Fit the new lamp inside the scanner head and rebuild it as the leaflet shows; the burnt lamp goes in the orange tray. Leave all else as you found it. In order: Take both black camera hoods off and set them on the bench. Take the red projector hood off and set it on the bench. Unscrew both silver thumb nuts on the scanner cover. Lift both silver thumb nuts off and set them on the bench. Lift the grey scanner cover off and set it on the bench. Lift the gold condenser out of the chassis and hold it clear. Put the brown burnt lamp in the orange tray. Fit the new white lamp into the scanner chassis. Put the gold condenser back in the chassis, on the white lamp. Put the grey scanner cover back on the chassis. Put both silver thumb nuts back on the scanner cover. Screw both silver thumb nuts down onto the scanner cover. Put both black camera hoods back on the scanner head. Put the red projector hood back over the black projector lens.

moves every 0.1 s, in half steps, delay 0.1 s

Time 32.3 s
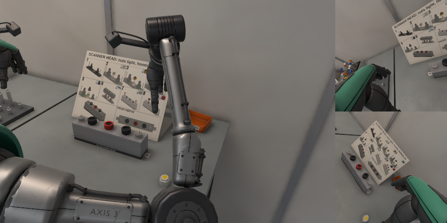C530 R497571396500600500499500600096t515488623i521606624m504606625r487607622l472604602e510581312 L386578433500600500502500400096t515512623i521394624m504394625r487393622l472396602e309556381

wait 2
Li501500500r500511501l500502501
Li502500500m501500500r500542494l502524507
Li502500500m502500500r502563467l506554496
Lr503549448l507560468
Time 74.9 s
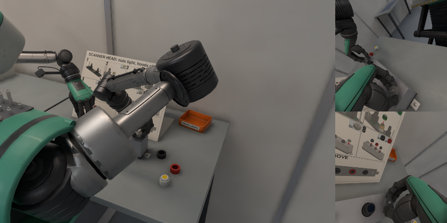C530 R484624431500600499578501563016t515530624i523562625m505560625r490541558l479540553e517541358 L426625454499600500415499552016t514469624i524438625m506439625r490459558l479461553e337565427

R506502498501394502500m500492496r500501498l500501498 L499498498499392498500e426462467
R506502498501406502500 L499500498499404498500
R506502498500414500500 L499500496499412498500t505481494r499499499l500499499e470450478
R506502498500420500500t499521493r499502499l500501500 L499500496500418500500
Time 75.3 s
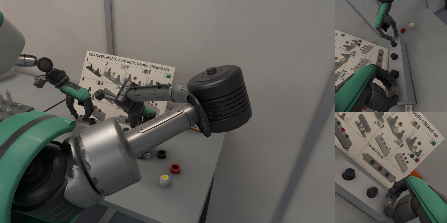C530 R484624431500600500526500596016t515530624i524562626m505561625r490542556l478541551e526545345 L426625454499600500400499492016t514470624i524438625m506439625r490459557l479460552e328559422

R506502498499424503500 L500500496500424500500e492486490
R506504500499424503500 L500500496501426502500r500499499l500499500e498514501
R504502500499426503500e514532486 L500500496500424500500
R504502500501426502500e517558493 L500500496500424500500e509502507
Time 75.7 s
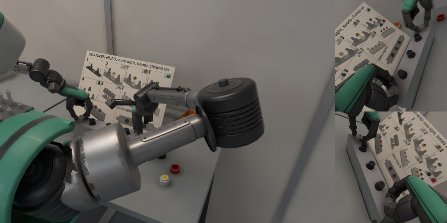C530 R484623431500600500466501594016t514531624i524562626m505561625r489543556l478542551e530549338 L426624454500600499423500436016t515469624i524438626m506439625r490458556l478458551e326556421

R504504500501424502500 L500502496501424502500
R504502500498418501500 L502502495501416502500e556486523
R503502501498410501500 L503502497501410502500
R503502501499402503500 L501502497499402503500
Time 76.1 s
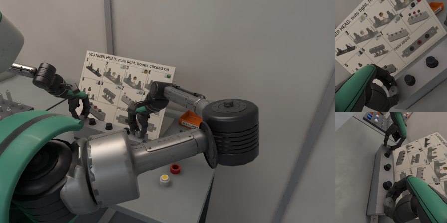C530 R484624431501600500426501567016t514531624i524562626m505561625r489543556l478542551e532558339 L426624454501600500463500407016t515469624i524438626m506439625r490457556l478458551e331555423

R501502502497390503500e467530578 L501500497499390503500e604494529
R499502503496380501500 L503502497499378503500
R499502503498376501500e436516603 L504500499499374503500e613510519
R498502501498374501500 L504502499499376503500e608504506
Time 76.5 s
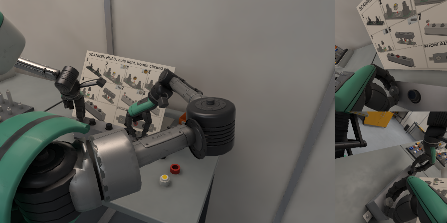C530 R484624431501600500400501495016t514531624i524562626m505562625r489543556l478542551e526564353 L426624453501600500539499408016t515470624i524438626m506439625r490457556l478458551e350554429

R496500501496374501500 L503502497500376504500e609478493
R496500501496376501500t500512496i499493497m500494498 L504502499500376504500t503488497i498508498m500505498e605462482
R496500500497376499500t500502500i500499500m500499500 L502500499499374503500t500498500i500501500m500501500e589470480
R496498500497394499500t500499500i500501500m500501500 L502500499500392500500t500501500i500499500m500499500e563490486
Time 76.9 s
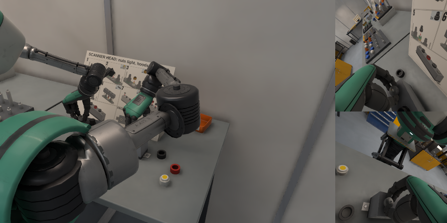C530 R484624430499600501448501414017t514529624i524562625m505562625r489543556l478542551e508566374 L426624453500600500598500481018t515470624i524437626m506439625r490457556l478458551e375550427

R496498500497438499500t500499500i500502500m500502500 L502500499500438500500t500501500i500499500m500499500
R497498499497478499500i500502500m500503500 L502500499500478500500t500502500i500498500m500498500
Rt500498500i500502500m500503500 Lt500502500i500498500m500498500
Rt500495500i500506500m500505500r500498502l500499502 Lt500505500i500494500m500493500r500501502l500501502
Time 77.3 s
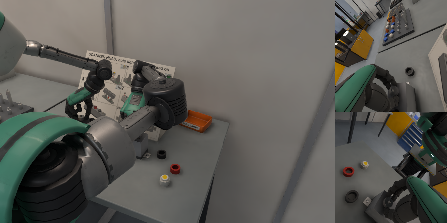C530 R483624431500600500474500403022t514528625i524565626m505564625r489543556l478542551e504565377 L426624453500600500600500509022t515472624i525435626m506436625r490457556l478458551e379550426

R500500500t501495500i500505500r500499504l500499503 Lt500503500m500494500r500501504l501502503
Rt501498500i500503500r501497504l501498505 Li499498500m500496500r500503505l501502506
R500500500500502500500m501501501r500499505l501499503 L498500501500504500500r500501506l500500504
R500500500500540500500i500499500r500500504l500500503 L498500501500540500500l500500503
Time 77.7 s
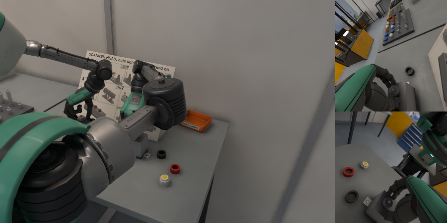C530 R483624431500600500474500404030t514523625i524570626m505568625r490540560l478540555e504565377 L426624453500600500600500509030t515476624i524430626m506430625r490460561l479460556e379550426

R502502499502586499500m501501500r500500504l500500502e541504468 L498498501500586500500r500499503l500500502
R504502499502618499500r500500502 L499498498500616500500r500500502
R504498499503626501500r500500502l501500501e579498428 L501498497502624499500r500500502e439454494
R502500499501628502500r500500502l501500501 L499500496502626499500l501500501
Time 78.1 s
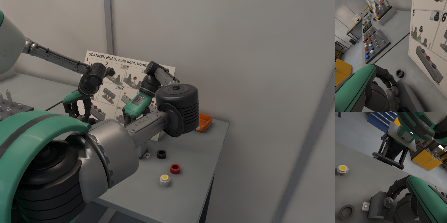C530 R484624431501600500424501435030t514524625i524569626m507569625r490540564l478540558e511566372 L426624453500600500587500450030t515476624i524431626m506430625r490460565l478460558e373545426

R503498501501628502500e577492402 L497498499500626500500r500500501e410468491
R502498499503628501500l500499501 L497500499500624500500l500501501
R502498499503626501500e558478397 L497500499499624498500e381512494
R500498500503616501500 L499498498499616498500e379532493
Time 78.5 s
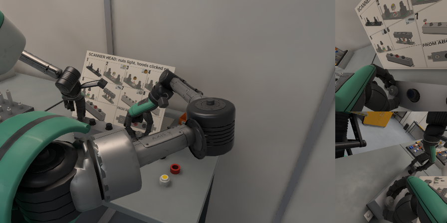C530 R485624431501600499404501529030t514524625i524569626m507568625r490540566l478539559e529563348 L426624453499600500506500400030t515476624i524431626m506430625r490460566l478461560e350540424

R498498501503604501500 L499498503500602496500e390548490
R500498500503594501500e512452450 L497500503500592496500l501500500
R501498497503586501500 L497500503501584497500
R501498497502578499500 L499498503499580498500
